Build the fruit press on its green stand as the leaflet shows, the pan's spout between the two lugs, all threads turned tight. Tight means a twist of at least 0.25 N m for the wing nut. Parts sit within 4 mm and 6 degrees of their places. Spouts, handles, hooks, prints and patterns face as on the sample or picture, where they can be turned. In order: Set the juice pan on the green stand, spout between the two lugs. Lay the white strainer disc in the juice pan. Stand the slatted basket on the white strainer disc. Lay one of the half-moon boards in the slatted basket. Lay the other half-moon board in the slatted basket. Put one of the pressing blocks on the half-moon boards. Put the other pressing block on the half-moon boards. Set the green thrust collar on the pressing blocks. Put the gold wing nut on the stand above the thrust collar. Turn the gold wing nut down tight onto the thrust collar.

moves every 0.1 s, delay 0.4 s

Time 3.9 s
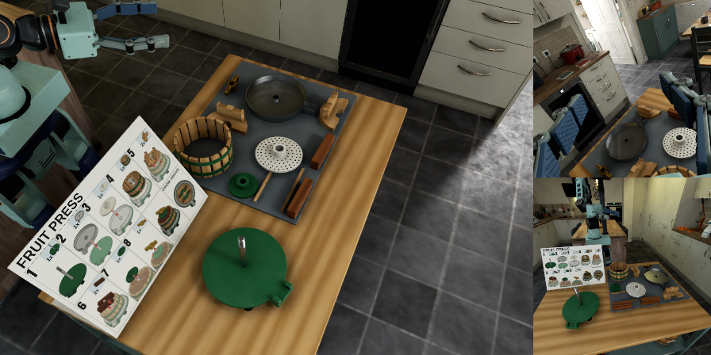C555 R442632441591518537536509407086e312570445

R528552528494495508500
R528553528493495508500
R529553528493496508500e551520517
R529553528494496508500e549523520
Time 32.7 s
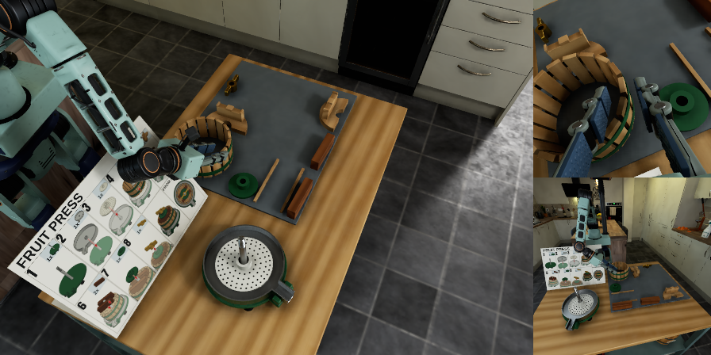C555 R465717425545563563581501441034e390607419

R500500500
R500500500499500499466
hold
R500500500500500500500
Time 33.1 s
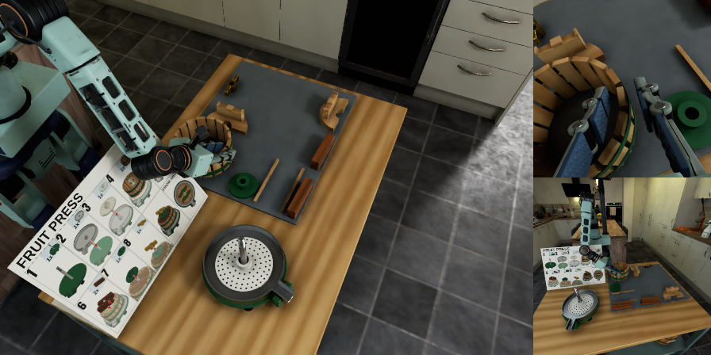C555 R468722430545563563581501441034e393610420

hold
hold
hold
hold
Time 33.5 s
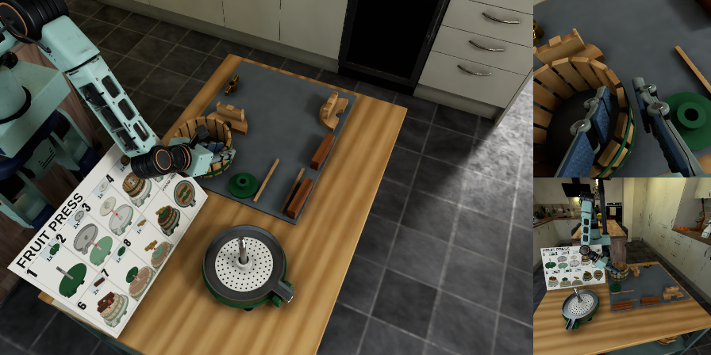C555 R468722430546563563581499441025e392610421

hold
R502492498
R506482495500501500500
R514471489500504500500
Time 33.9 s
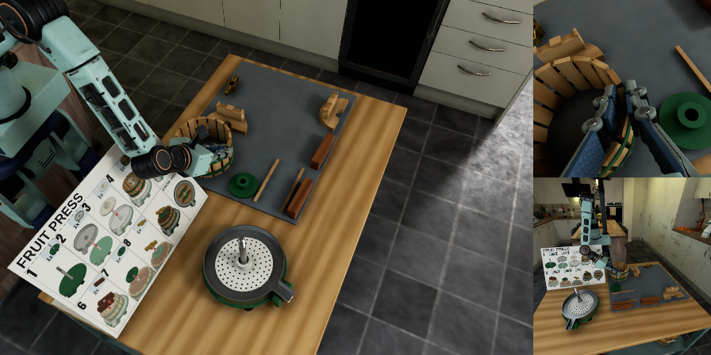C555 R468722430546563563581500441010e393610420

R522463481501508501500
R529459472501512501500
R533457464501515500500
R533458458500517499500
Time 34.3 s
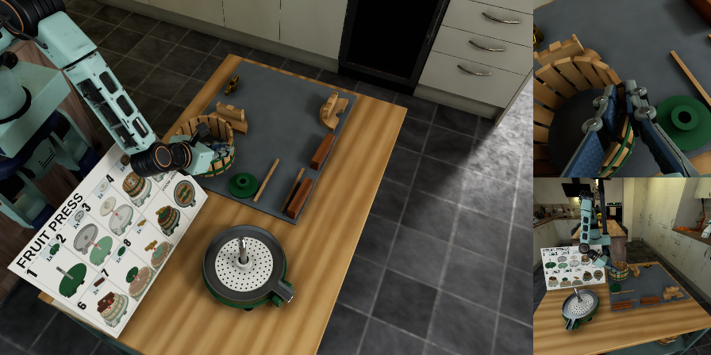C555 R470718429547563562580499440010e391608421

R531460453500518500500
R526463450500518500500e498497500
R522464446500518499500
R517467444500517499500
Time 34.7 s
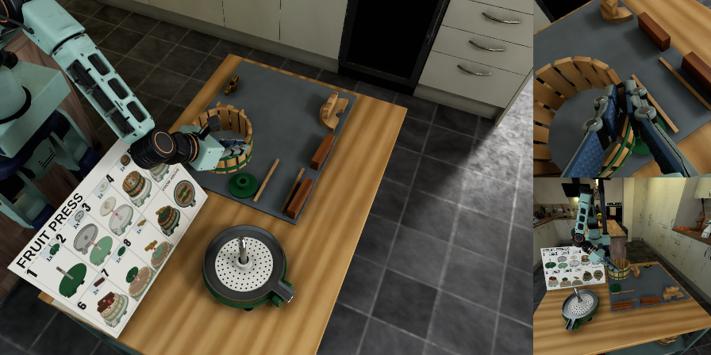C555 R483700415557563552567500426010e388603422

R512470440500517500500
R505475437500518500500
R499480438501517499500
R491486434500518499500
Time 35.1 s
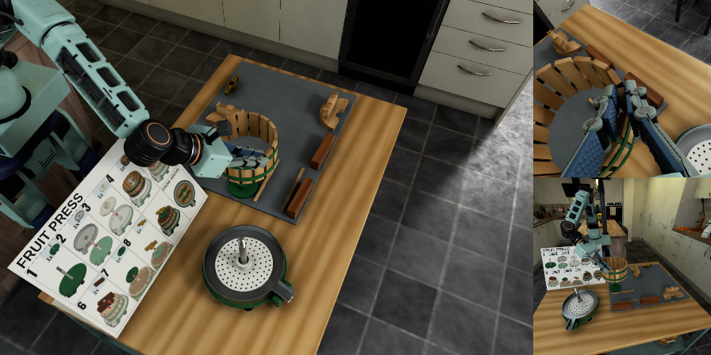C555 R494684393569563535546500411010e386602421

R485495435500517500500e498505487
R479507439500517500500e498506487
R475520445500516500500e498507486
R477536458500511500500e500511484
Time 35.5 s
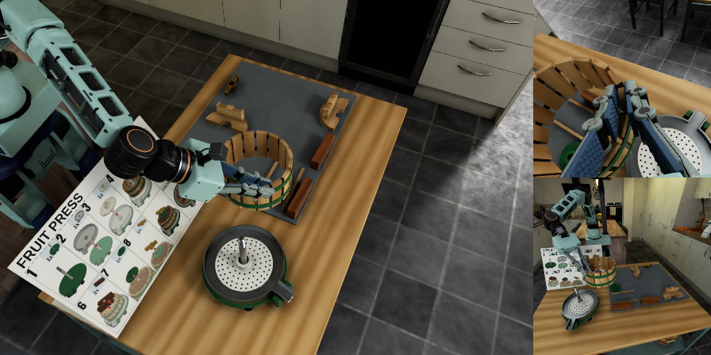C555 R496674366576563517521500402010e385603416

R482548471501506500500e503518481
R490556487501502500500e506522483
R497555497
R499542501
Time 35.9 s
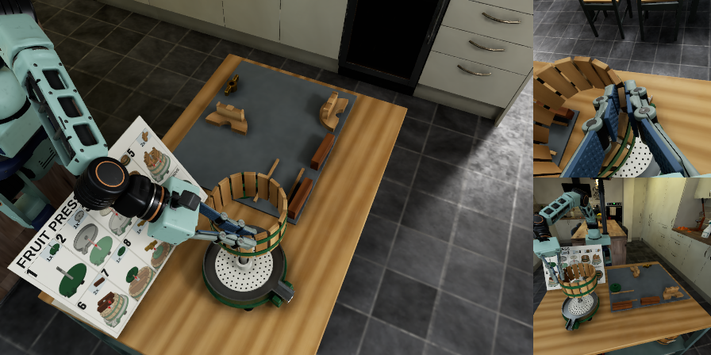C555 R486680340577563497497499400010e384606410

R499529502
R499514501
hold
hold
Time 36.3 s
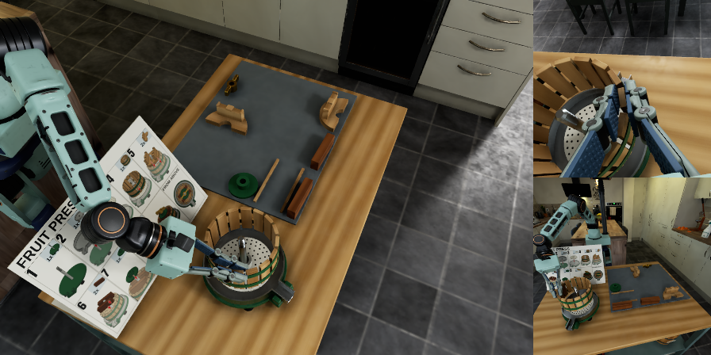C555 R483700334577563495494500400010e387615403

hold
hold
hold
R499505501502499499500
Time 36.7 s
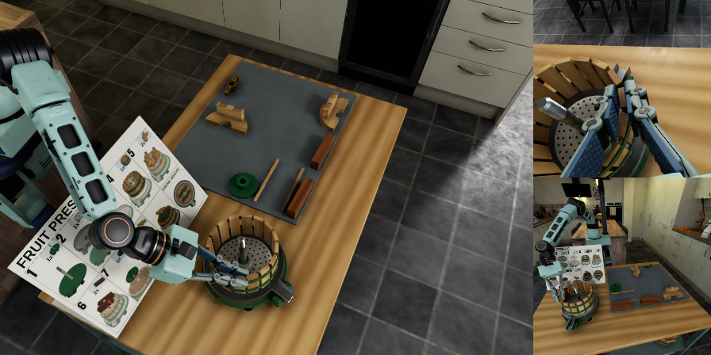C555 R483709334577563495494500400010e388619401

R499512501503499499500
R499514500
R500511501
R500508501
R499508500
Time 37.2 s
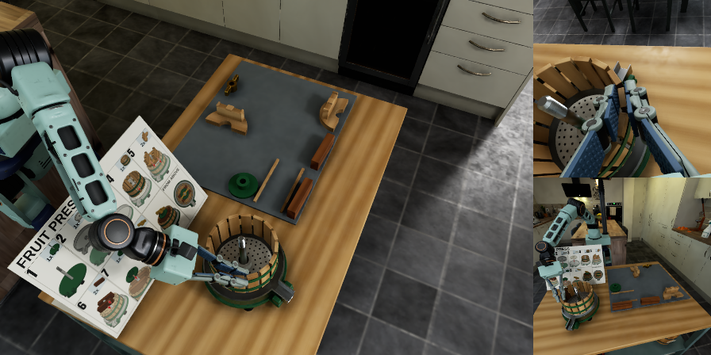C555 R483710334578563496495501400010e388619400

hold
hold
hold
hold
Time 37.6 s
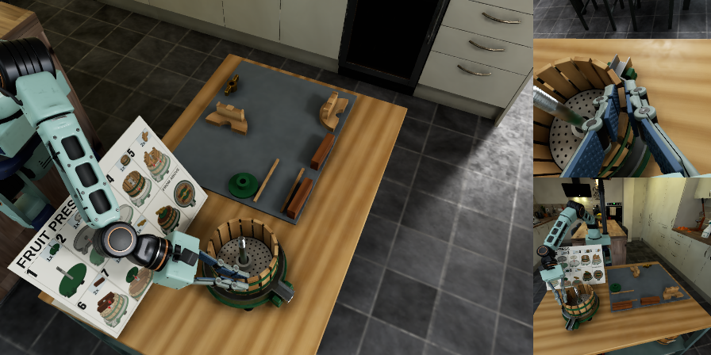C555 R483715335578563497495502400010e388623398

R500501500500500500513
hold
hold
hold
hold
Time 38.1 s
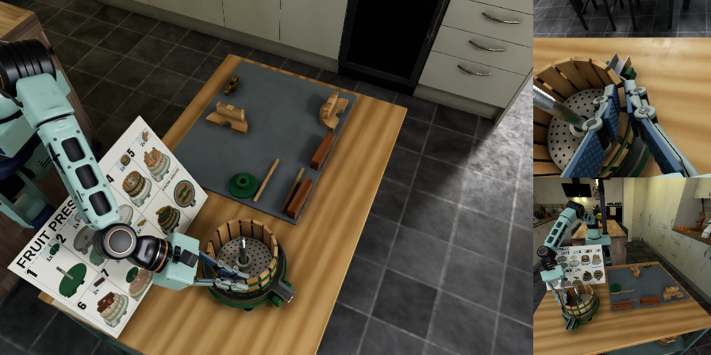C555 R483716334578563497495502400010e388623398

hold
R500492500
R500483500500500500516
R500471500
R500464501
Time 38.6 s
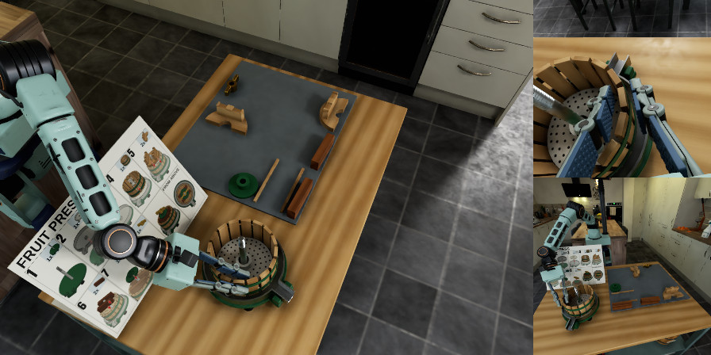C555 R483716334578563497495502400023e388623398

R501461506e496479514
R502464514500498501500e498480516
R505474530500490503500e500486515
R508483544500483506500
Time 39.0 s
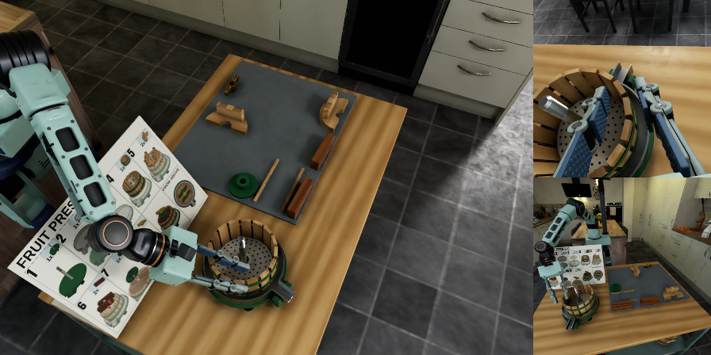C555 R483709334578563497495501400035e387619399

R510493553499477509500
R512497560498472510500
R510503560497471510500
R510505560497471510500
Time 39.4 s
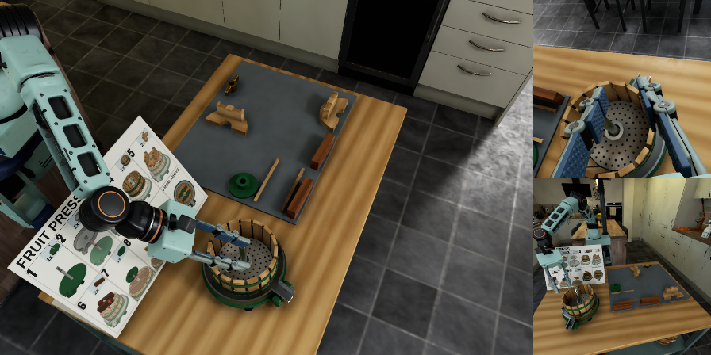C555 R484694344576565504505501400040e386611406

R511507562496470509500
R511508560494471508500
R511508561493471508500
R510508560493472507500
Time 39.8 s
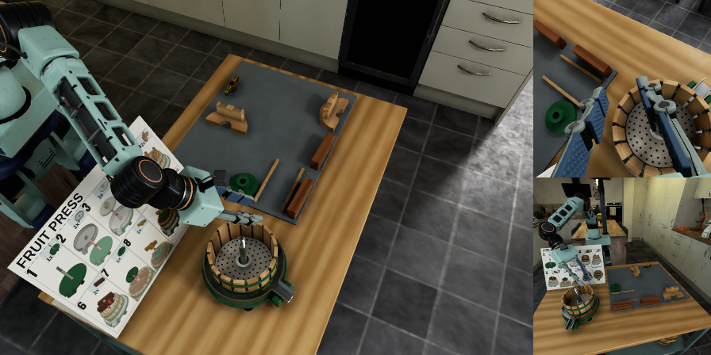C555 R488692366561574526539500408040e390613411

R510508557493473505500
R509507550493476504500
R506505538495483503500
R504504526497490502500
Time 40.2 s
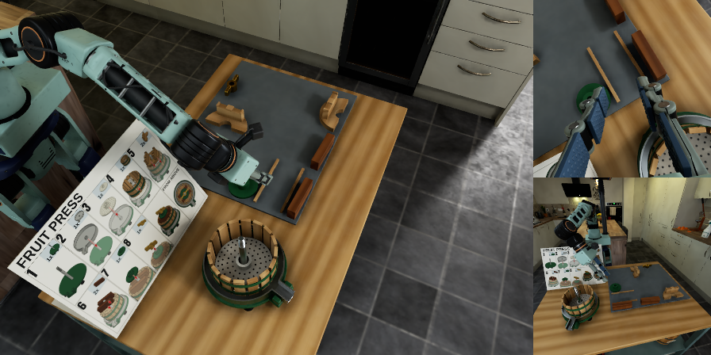C555 R493696396532585541578501438040e398622416

R502501512499496500500
hold
hold
R501500500501500500500
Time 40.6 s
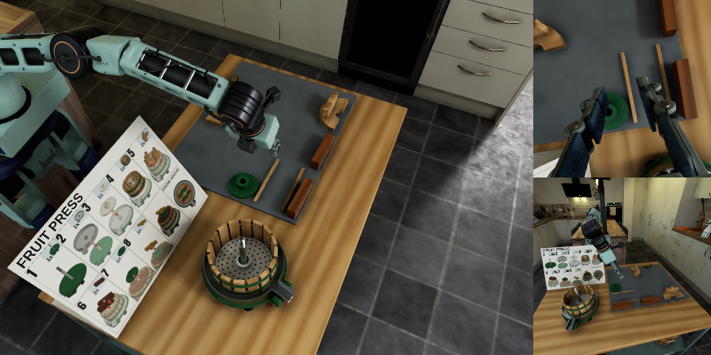C555 R496699416514591540593501464040e405634423

hold
R500501500
hold
hold
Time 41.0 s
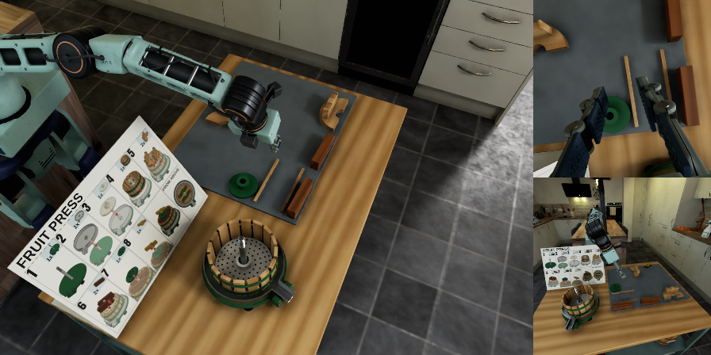C555 R497699418514591540594501466040e406635424

hold
B500502500
B501505499
R500500500 B502508499
B502512498
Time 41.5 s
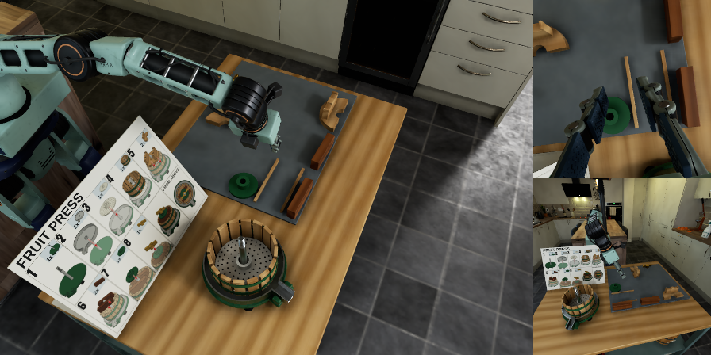C555 R497699418513591540594501466040e406636423

B503515498
B504518497
B504521497
B504524496
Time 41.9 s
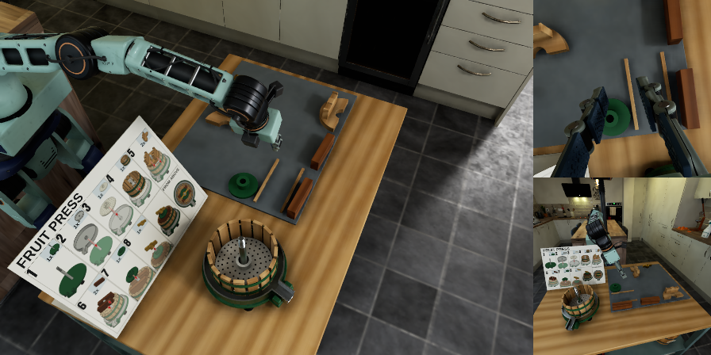C555 R498699419514591540594501466040e407636425

B505527496
B506529496
B506531495
B506532494
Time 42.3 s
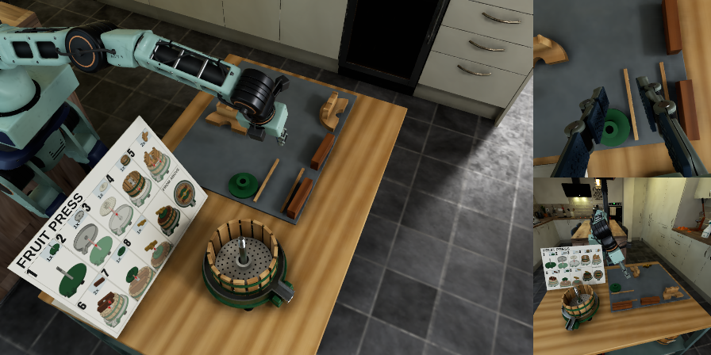C555 R501699423514591540594501465040e411636431

B507535494
B507536495
B507537495
B508538494
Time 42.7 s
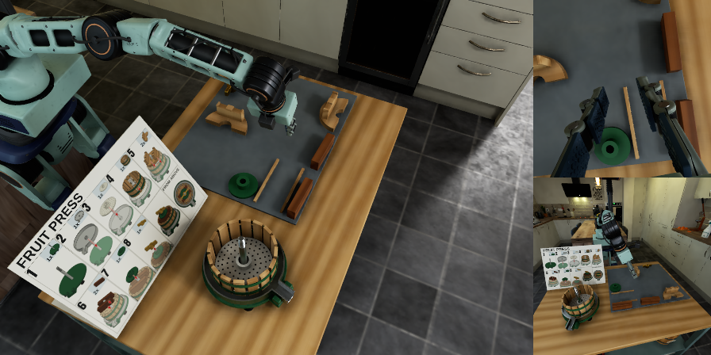C555 R507699433514591540593501464040e417636440

B508538494
B508539494
B507539494
B507538494
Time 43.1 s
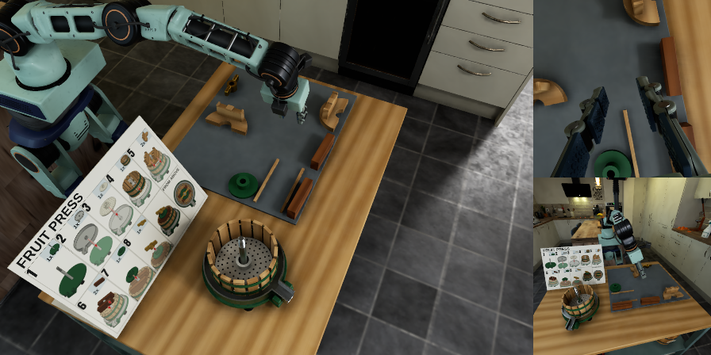C555 R515699443515591540593501462040e425636452

B507537494
B507536494
B507536494
B507534495
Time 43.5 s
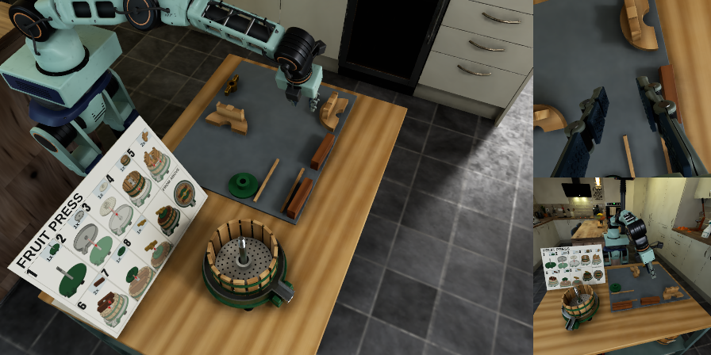C555 R523699453516591539592501461040e434636465

B507532495
B506530496
B505528496
B505526496
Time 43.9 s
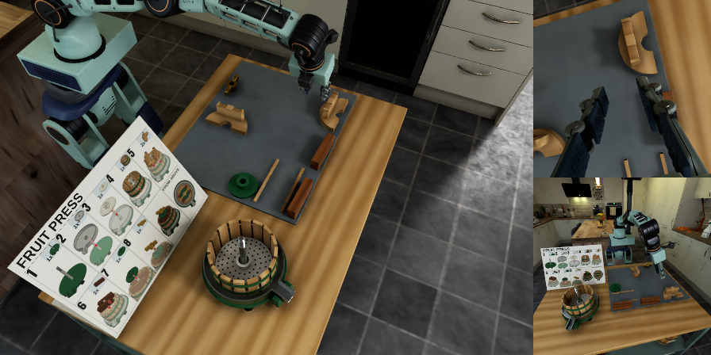C555 R532699465517591539591501459040e442636477

B504523496
B504520497
B503517498
B503514498
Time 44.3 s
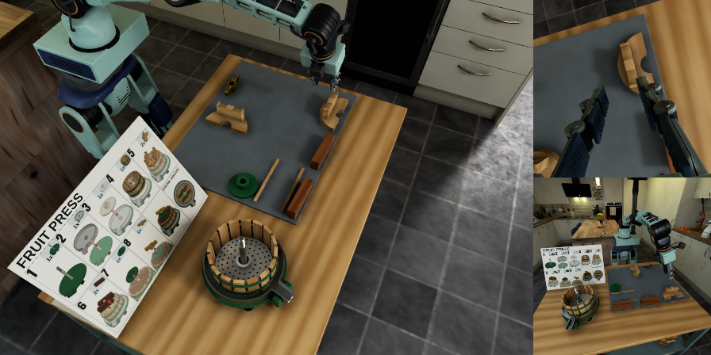C555 R539699472517591539591501458040e450636487

B502510498
B501507499
B501504499
hold
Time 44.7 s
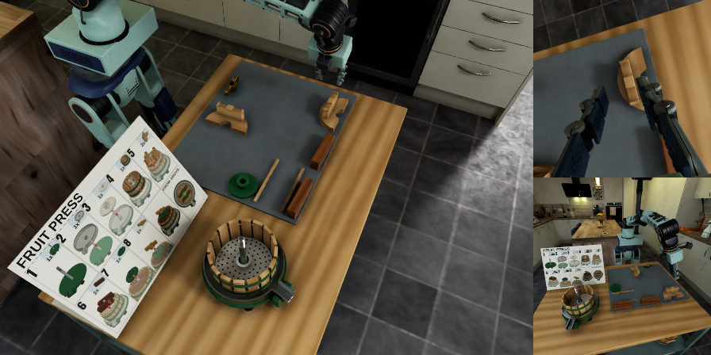C555 R544699479517591539590501457040e455636494

hold
hold
hold
hold
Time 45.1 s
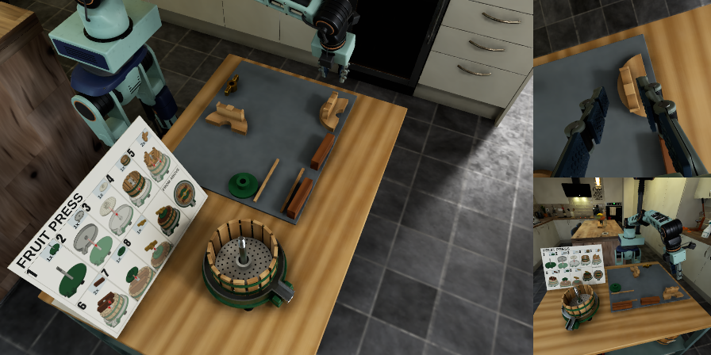C555 R546699481518591539590501457040e457636496

R498505496
R497511492
R498519494499499499500
R500526499
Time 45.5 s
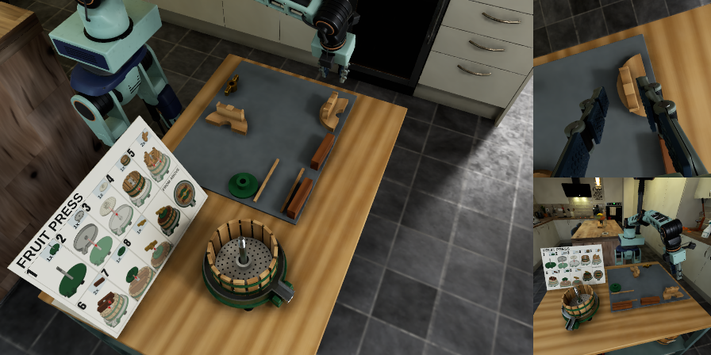C555 R546699481518591539590501457040e457636496

R502524504499499499500
R503519505499500499500
R502509503
hold
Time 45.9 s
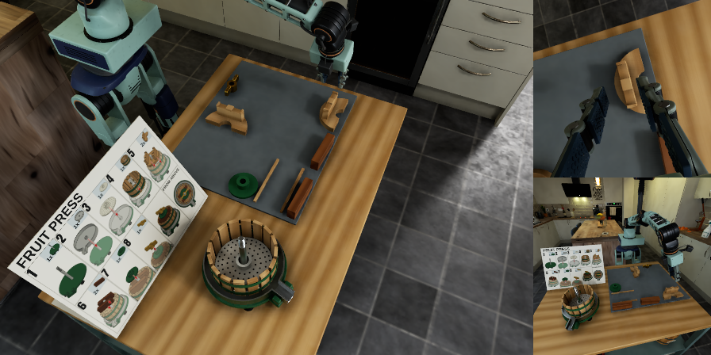C555 R545702479518591538590501457040e457637496

R500500500
hold
R500501500
R501508501
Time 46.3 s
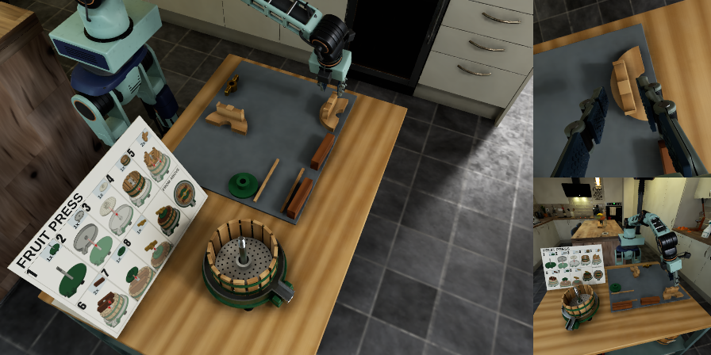C555 R546712481519591537590499457040e458637498

R501517503
R503525507
R504527509
R504521508
R503515506
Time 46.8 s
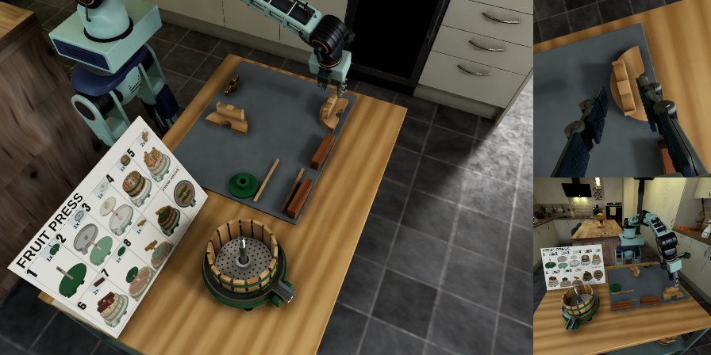C555 R546713481519591537590499457040e458637498

hold
R500502501
hold
R500500500500500500460
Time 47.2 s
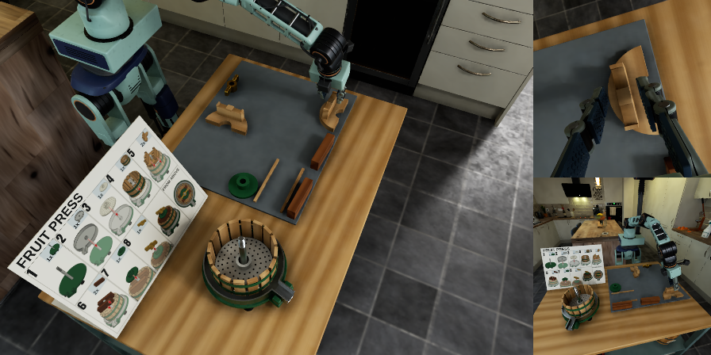C555 R548723484519591537590499457040e459642500

hold
hold
hold
hold
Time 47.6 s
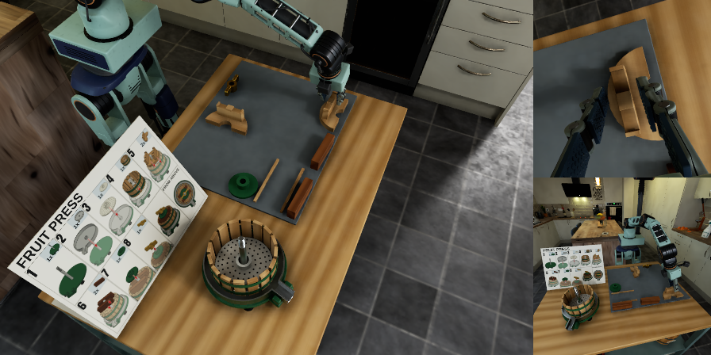C555 R548725485519591537590499457040e460642500

hold
hold
hold
R500492499
